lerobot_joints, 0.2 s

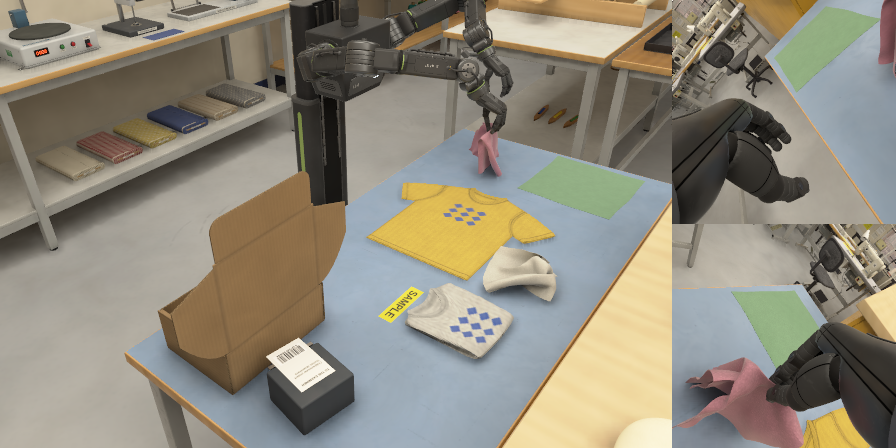R joints 111 23 -116 77 95 -45 31, 649 -63 144, -1 1 -100, 91 41 0, 0, tips 12 29 106, 17 40 105, 4 42 106, -11 38 103, -23 40 92. L joints 127 50 -125 118 72 -60 73, 526 189 152, 0 0 -100, -100 0 0, 40, tips 13 -13 105, 17 -65 106, 3 -66 106, -11 -66 102, -23 -68 92. Torso joints 615. Base. Camera 1368 -1589 882, -56 63 -55, 76 65 -4
{"right_j1.pos": 110.9, "right_j2.pos": 23.3, "right_j3.pos": -115.5, "right_j4.pos": 76.6, "right_j5.pos": 94.9, "right_j6.pos": -45.4, "right_j7.pos": 31.3, "right_grip.pos": 0, "right_thumb_x.pos": 11.9, "right_thumb_y.pos": 28.6, "right_thumb_z.pos": 105.5, "right_index_x.pos": 17.1, "right_index_y.pos": 40.4, "right_index_z.pos": 104.9, "right_middle_x.pos": 4.0, "right_middle_y.pos": 41.6, "right_middle_z.pos": 105.9, "right_ring_x.pos": -10.6, "right_ring_y.pos": 38.5, "right_ring_z.pos": 102.5, "right_little_x.pos": -22.9, "right_little_y.pos": 39.7, "right_little_z.pos": 91.7, "left_j1.pos": 127.1, "left_j2.pos": 49.8, "left_j3.pos": -124.5, "left_j4.pos": 117.7, "left_j5.pos": 72.0, "left_j6.pos": -59.9, "left_j7.pos": 72.9, "left_grip.pos": 49, "left_thumb_x.pos": 12.5, "left_thumb_y.pos": -13.3, "left_thumb_z.pos": 104.6, "left_index_x.pos": 17.5, "left_index_y.pos": -65.3, "left_index_z.pos": 105.5, "left_middle_x.pos": 3.0, "left_middle_y.pos": -65.6, "left_middle_z.pos": 105.7, "left_ring_x.pos": -10.7, "left_ring_y.pos": -65.9, "left_ring_z.pos": 102.3, "left_little_x.pos": -22.8, "left_little_y.pos": -67.8, "left_little_z.pos": 92.1, "t1.pos": 615.3, "forward.pos": 0.0, "left.pos": 0.0, "turn_left.pos": 0.0}

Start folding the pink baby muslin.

{"right_j1.pos": 112.9, "right_j2.pos": 21.2, "right_j3.pos": -119.5, "right_j4.pos": 74.8, "right_j5.pos": 93.5, "right_j6.pos": -46.2, "right_j7.pos": 40.0, "right_grip.pos": 0, "right_thumb_x.pos": 14.0, "right_thumb_y.pos": 48.7, "right_thumb_z.pos": 98.6, "right_index_x.pos": 16.5, "right_index_y.pos": 31.9, "right_index_z.pos": 101.5, "right_middle_x.pos": 4.1, "right_middle_y.pos": 35.6, "right_middle_z.pos": 102.8, "right_ring_x.pos": -10.5, "right_ring_y.pos": 38.3, "right_ring_z.pos": 102.5, "right_little_x.pos": -22.8, "right_little_y.pos": 39.7, "right_little_z.pos": 91.7, "left_j1.pos": 127.0, "left_j2.pos": 49.8, "left_j3.pos": -124.5, "left_j4.pos": 117.8, "left_j5.pos": 72.0, "left_j6.pos": -59.9, "left_j7.pos": 72.9, "left_grip.pos": 49, "left_thumb_x.pos": 12.6, "left_thumb_y.pos": -13.3, "left_thumb_z.pos": 104.6, "left_index_x.pos": 17.4, "left_index_y.pos": -65.4, "left_index_z.pos": 105.5, "left_middle_x.pos": 3.0, "left_middle_y.pos": -65.6, "left_middle_z.pos": 105.7, "left_ring_x.pos": -10.6, "left_ring_y.pos": -65.4, "left_ring_z.pos": 102.3, "left_little_x.pos": -22.8, "left_little_y.pos": -68.0, "left_little_z.pos": 92.1, "t1.pos": 615.6, "forward.pos": 0.0, "left.pos": -0.1, "turn_left.pos": 0.0}
